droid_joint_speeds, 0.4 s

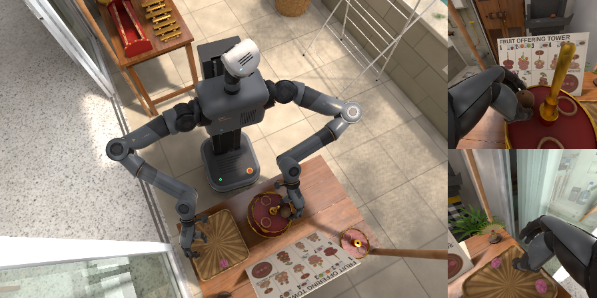R joints 23 89 -40 128 28 -58 131, 587 -307 224, 44 36 -82, 63 -77 0, 45, tips 16 16 123, 26 78 125, 6 77 124, -13 40 67. L joints 58 70 -74 134 26 -71 131, 552 97 215, 26 -43 -87, -86 -52 0, 42, tips 17 -17 124, 26 -76 125, 6 -75 125, -14 -42 57. Torso joints 624. Base. Camera 616 -182 1335, -36 8 -93, 29 96 -3

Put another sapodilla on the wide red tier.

[0.00, 0.00, 0.00, 0.00, 0.00, 0.00, 0.00, 0.52, 0.000, 0.000, 0.000, 0.000, 0.000, 0.000, 0.000, 0.000, 0.000, 0.000, 0.000, 0.000, 0.00, 0.00, 0.00, 0.00, 0.00, 0.00, 0.00, 0.41, 0.000, 0.013, 0.000, 0.003, -0.014, 0.000, 0.000, -0.017, 0.000, 0.000, 0.003, 0.017, 0.000, 0.000, 0.000, 0.000]
